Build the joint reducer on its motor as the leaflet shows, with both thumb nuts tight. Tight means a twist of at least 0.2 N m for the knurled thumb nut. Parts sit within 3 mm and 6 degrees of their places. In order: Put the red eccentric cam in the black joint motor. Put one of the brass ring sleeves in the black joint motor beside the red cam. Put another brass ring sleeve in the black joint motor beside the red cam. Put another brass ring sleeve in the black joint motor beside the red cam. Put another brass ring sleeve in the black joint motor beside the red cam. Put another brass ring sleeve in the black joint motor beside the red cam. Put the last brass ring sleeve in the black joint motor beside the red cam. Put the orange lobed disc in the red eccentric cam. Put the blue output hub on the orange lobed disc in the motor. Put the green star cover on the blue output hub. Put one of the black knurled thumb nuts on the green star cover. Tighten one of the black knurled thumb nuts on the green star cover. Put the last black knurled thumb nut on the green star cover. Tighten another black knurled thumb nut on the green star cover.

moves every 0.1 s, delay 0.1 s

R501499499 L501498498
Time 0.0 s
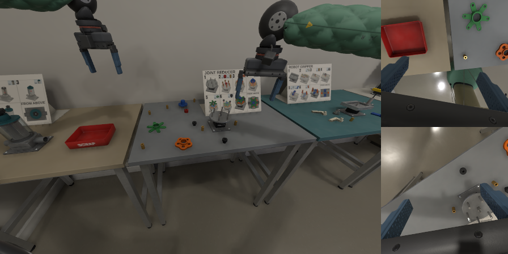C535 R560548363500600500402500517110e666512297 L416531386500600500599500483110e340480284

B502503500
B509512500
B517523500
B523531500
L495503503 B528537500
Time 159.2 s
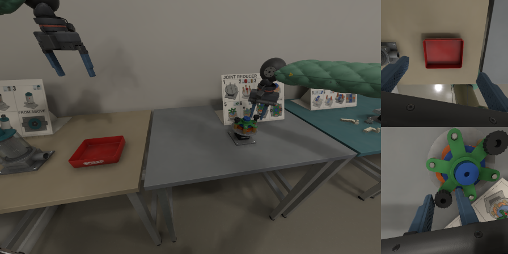C535 R582582387500600500403500525035e671527297 L396531373500600500600501494110e326497269

R501499498500450500500e499509505
R501499498500469500500
hold
hold
R501499499500500500500
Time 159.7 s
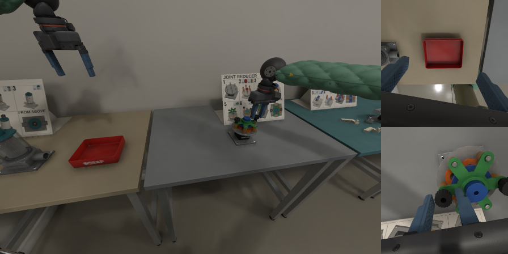C535 R582583387500600500403500477035e672529297 L396531373500600500600500494110e326497269

hold
hold
R501499499500500500465
hold
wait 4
R500498498501504500500
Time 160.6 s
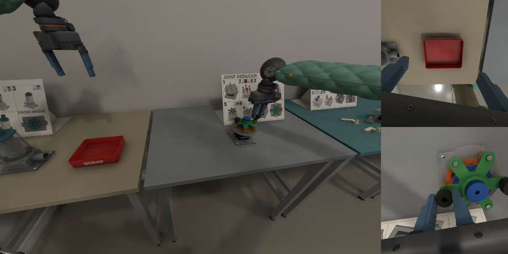C535 R582583387500600500403500477025e672529297 L396531373499600500600501494110e326497269

R500498498501523500500
R500498498500543500500e496493503
R499498498500552500500
R499498498500554500500
R499498498500555500500e495492504
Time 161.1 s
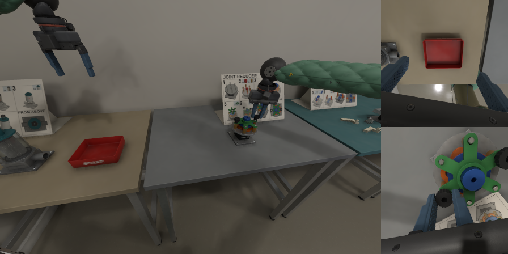C535 R582582387500600500408500540025e671526297 L396530373499600500600501494110e326497269

R499498498500555501500
R499498498500555501500e496493503
R499498499500554501500
R498498499501553501500e495492503
R498498499501553501500
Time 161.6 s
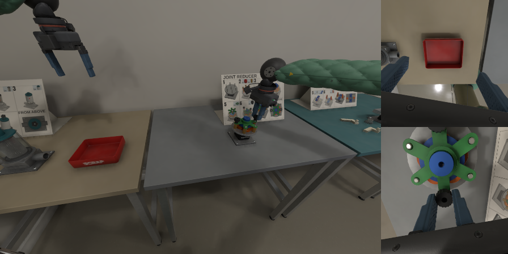C535 R582583387500600500487500599025e670521296 L396531373499600500600501494110e325497269

R498498499501554501500
R498498499501554501500e495492503
R498498500501554500500
R498498500501555500500e494489503
R499498500501554501500
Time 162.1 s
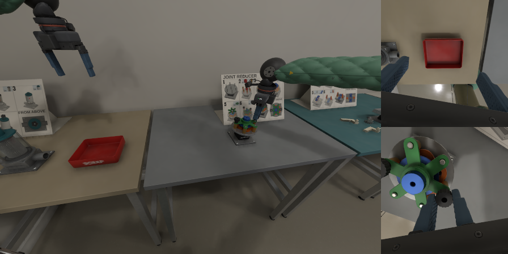C535 R582583386501600500584500554025e668515295 L396530373499600500600501494110e325497269

R499498500501554501500
R499498500501553500500e494490503
R499498500501555500500
R499498500501554500500e493489503
R499498500501553500500
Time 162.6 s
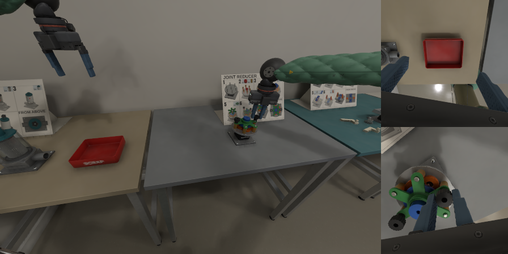C535 R582583386500600499590500456025e667510294 L396531373499600500600501494110e326497269

R500498500501555500500e492488503
R500498500501555500500
R500498500501553500500e491487503
R500498500501551500510
R500498500501532500500
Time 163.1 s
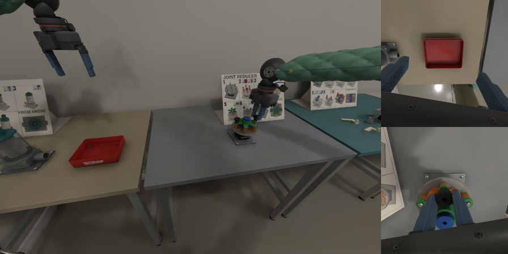C535 R582583387500600500520500402025e664502293 L396530373499600500600501494110e326496269

hold
R501499499500502500500
R501499498500497500500
R501499498500477500500
R501499498500457500500e502512506
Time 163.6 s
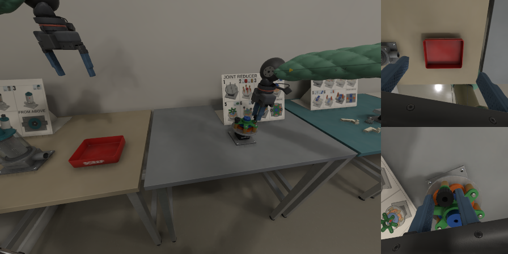C535 R582582387500600500508500400035e665503293 L396530373499600500600501494110e326496269

R501499499500449500500
R500498499501446500500
R501499499500447500500e503514506
R501499499500447500500
R501499499500446500500e501512507
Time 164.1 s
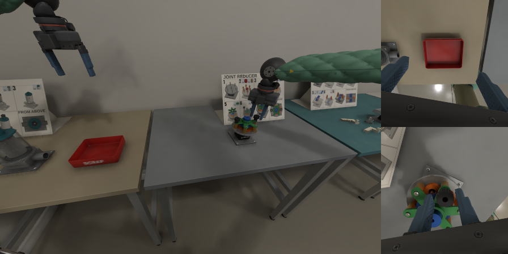C535 R582582387500600500588500453035e667510294 L396530373499600500600501494110e326496269

R501499498500447500500
R500499498500447500500
R501499499500447500500e500512506
R501499499500447500500
R501498499500446500500e500511506
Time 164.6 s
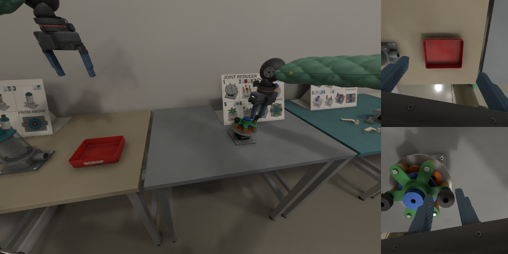C535 R582583387500600500587500550035e669516295 L396530373499600500600501494110e326496269

R501498498500446500500
R501499498500446500500e500511506
R501499499500446500500
R500499499500447500500e499510506
R501499498500446500500
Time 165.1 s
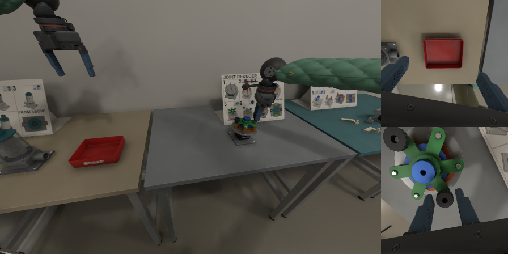C535 R582583387500600500501500600035e670521296 L396531373499600500600501494110e326497269

R501498499500447500500e499509506
R501499499500446500500
R500499499500447500500e499510506
R501499498500447500500
R501498499500446500500e498508506
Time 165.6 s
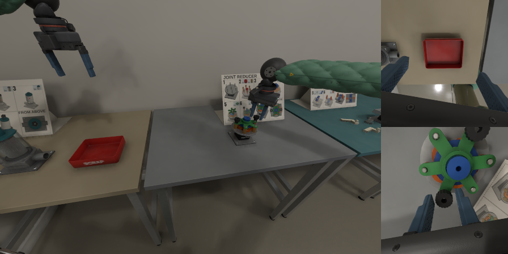C535 R582583386500600500416500554035e671526296 L396531373500600500600501494110e326497269

R501499499500445500500
R501499498500449500500
R501499498500469499500e498505505
hold
R500498499500499500500
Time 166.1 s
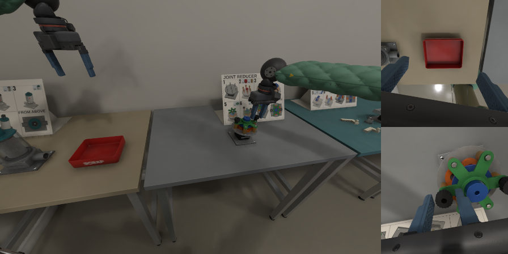C535 R582583386500600500403500477035e672529297 L396531373499600500600501494110e326497269

hold
R501499499500500500465
hold
hold
hold
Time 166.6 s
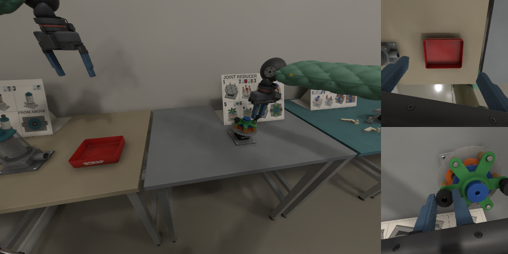C535 R582583386500600500403500477025e671529297 L396531373499600500600501494110e326497269

R500499498500504500500
R500499498500523501500
R500499498501543501500e497495502
R500499498500552500500
R500499498500553501500e496494503
